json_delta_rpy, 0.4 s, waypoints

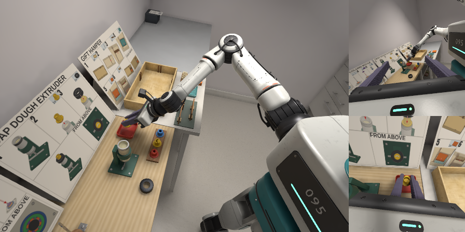R 522 -495 74, 62 -33 -71, -48 -88 -1, 23. L 347 101 348, 22 -97 -7, -97 -21 -10, 128. Base. Camera 497 73 721, -21 -65 -73, -98 19 12

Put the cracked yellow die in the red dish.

{"right": {"position": {"x": -0.1, "y": -3.4, "z": -37.3}, "grip": 0.00}, "base": {"forward": 0.1, "left": 0.0, "turn_left": 0.0}}
